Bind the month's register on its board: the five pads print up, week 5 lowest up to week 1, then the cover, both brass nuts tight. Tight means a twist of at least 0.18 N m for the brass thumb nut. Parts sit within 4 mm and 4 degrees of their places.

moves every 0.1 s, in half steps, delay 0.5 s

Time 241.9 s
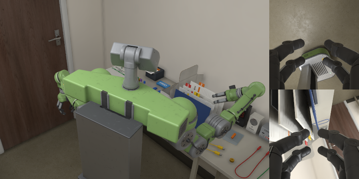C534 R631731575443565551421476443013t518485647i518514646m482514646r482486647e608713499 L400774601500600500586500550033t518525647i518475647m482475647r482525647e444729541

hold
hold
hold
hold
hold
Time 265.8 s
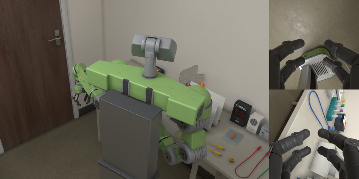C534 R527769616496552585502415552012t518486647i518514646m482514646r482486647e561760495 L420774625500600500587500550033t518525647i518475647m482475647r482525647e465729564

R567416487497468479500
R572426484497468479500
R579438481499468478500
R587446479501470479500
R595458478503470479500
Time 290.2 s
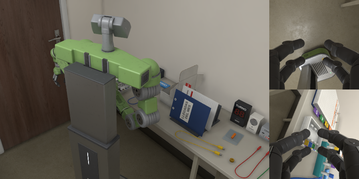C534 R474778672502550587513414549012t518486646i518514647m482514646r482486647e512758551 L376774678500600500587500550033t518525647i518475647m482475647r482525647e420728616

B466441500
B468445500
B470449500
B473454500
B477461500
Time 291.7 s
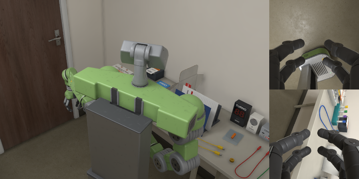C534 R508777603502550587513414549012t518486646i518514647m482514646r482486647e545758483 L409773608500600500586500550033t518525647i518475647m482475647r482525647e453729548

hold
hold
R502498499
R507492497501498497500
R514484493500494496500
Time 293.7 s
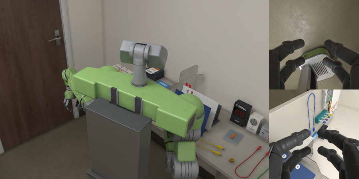C534 R543746596479550584460417539012t518486646i518514647m482514646r482486647e557753476 L409774609500600500586500550033t518525647i518475647m482475647r482525647e453728548

R605466475507468477500 L501498497
R605466475507468477500
R605466475507470477500
R605466475505470478500
R605466475505470478500
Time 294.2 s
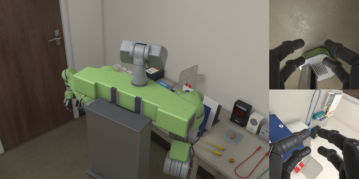C534 R571734590465551578433428518012t518486646i518514647m482514646r482486647e567746484 L409774609500600500586500550033t518525647i518475647m482475647r482525647e453728548

R605466475507468477500
R604468476507468477500
R600474478507470477500
R594484480507472477500
R586498486507472477500
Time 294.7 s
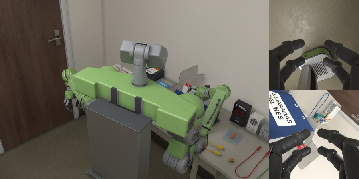C534 R598725584455555570419442493012t518486646i518514647m482514646r482486647e584735493 L409774609500600500586500550033t518525647i518475647m482475647r482525647e453728548

R578510492508472479500
R571528500509472481500
R562542506509472481500
R552556511509474481500
R543564513509476481500
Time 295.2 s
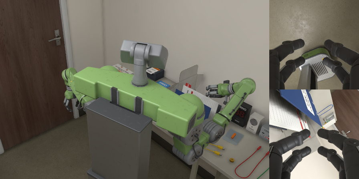C534 R623721579448561560415460466012t518486646i518514647m482514646r482486647e603720499 L409774609500600500586500550033t518525647i518475647m482475647r482525647e453728548

R535560513506480484500
R526550512505484487500
R515534508505490491500
R509522505504494494500
R504508500
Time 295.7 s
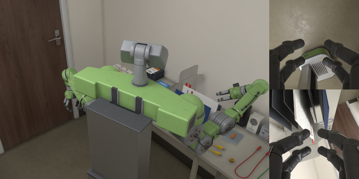C534 R637730581444565552420476445012t518486646i518514647m482514646r482486647e613715504 L409774609500600500586500550033t518525647i518475647m482475647r482525647e453728548

hold
hold
hold
R499500498
hold
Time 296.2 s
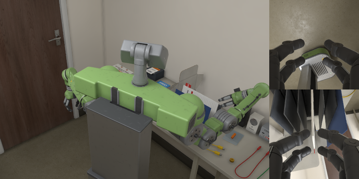C534 R642740584444567548426485435012t518486646i518514647m482514646r482486647e618715508 L409774609500600500586500550033t518525647i518475647m482475647r482525647e453728548

R495504503
R490512507
R482522513
R476530520
R473532522
R475528518
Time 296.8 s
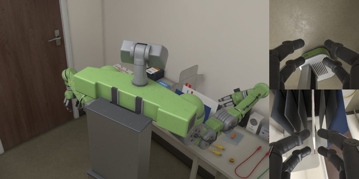C534 R643741584444567548425485435012t518486646i518514647m482514646r482486647e617715508 L409774609500600500586500550033t518525647i518475647m482475647r482525647e453728548

R484520512
R488512508
R494506501
hold
hold
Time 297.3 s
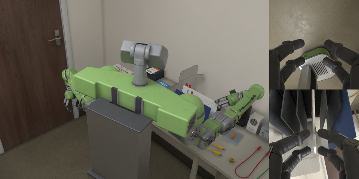C534 R637747589444567548426485435012t518486646i518514647m482514646r482486647e614721510 L409774609500600500586500550033t518525647i518475647m482475647r482525647e453728548

hold
hold
R499498498t500502500i500497500m500498500r500503500
Rt500505500i500495500m500496500r500505500
Ri500495500r500505500
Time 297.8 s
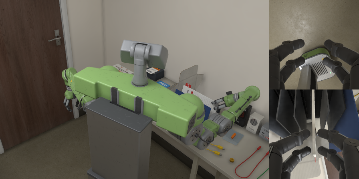C534 R635750590444567548425485435012t518486646i518514647m482514646r482486647e613722510 L409774609500600500586500550033t518525647i518475647m482475647r482525647e453728548

Rt500505500i500495500m500496500r500505500
Rt500505500i500494500m500496500r500505500
Rt500499500i500499499m500496500r500501500
Rt500505497i500491496m500493497r500508496
Rt500516491i500476486m500478488r500523487
Rt500525485i500465477m500467478r500535477
Rt500526484i500463474m500465476r500537474
R501496497
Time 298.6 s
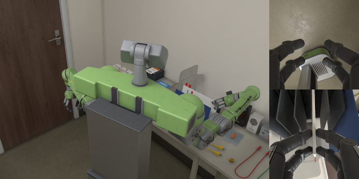C534 R635750590444567548425485435003t518491647i518510647m482509647r482491647e613722510 L409774609500600500586500550033t518525647i518475647m482475647r482525647e453728548

R500492496
R502484495503500501500r500535475
R506474493504500505500
R507460492507502506500
R511438490507502506500
R515420489507502506500
R520400491507500506500
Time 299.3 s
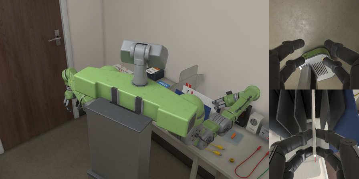C534 R635749590444567548425485435000t518493645i518508646m482508646r482493646e613722510 L409774609500600500586500550033t518525647i518475647m482475647r482525647e453728548

R522392490507500506500e527432505
R523386492507500506500e529428506
R523388492505502506500e525422502 Le501502502
R522388490505502506500
R516392486507502506500
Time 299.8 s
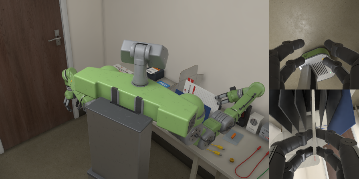C534 R638738589443564551425485435000t518493645i518508646m482508646r482493646e615716509 L409774609500600500586500550033t518525647i518475647m482475647r482525647e453728548

R500408476505504506500
R483422468504506509500
R459446455502508510500
R440462446501510511500t500524486i500464475m500465475
R423480439498512514500
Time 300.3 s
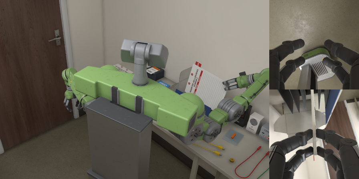C534 R644710588441559554425484435000t518494645i518508646m482508646r482493646e622697510 L409774609500600500586500550033t518525647i518475647m482475647r482525647e453729548

R410490440497514517500
R405498452498514519500
R402500466497514521500
R403502486498516525500
R402506504497518528500
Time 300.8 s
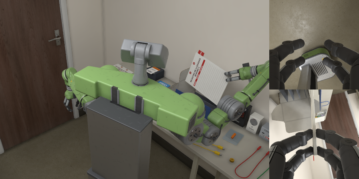C534 R636692578441554560422480441000t518494645i518508646m482508646r482493646e614695501 L409774609500600500586500550033t518525647i518475647m482475647r482525647e453729548

R402508522498518529500
R399510534499518531500
R399512543500518533500
R399512547500520533500
R398512550500520533500
